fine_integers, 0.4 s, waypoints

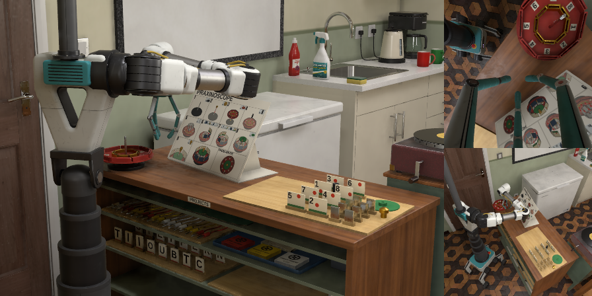R 505 -89 963, 1 1 -100, 95 -30 0, 38, tips 0 -25 200, 22 13 199, -22 13 200. Base. Camera -1827 -902 1543, 94 24 -25, 24 -97 0
50537,-8903,96308,-25279,-18595,-162,3803,0,-2511,19976,2219,1284,19947,-2214,1264,19970,0,0,0

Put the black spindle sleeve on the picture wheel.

45147,-24631,95746,-28898,-12224,27,3598,0,-2364,19930,2093,1216,19899,-2111,1225,19923,-3,21,-1
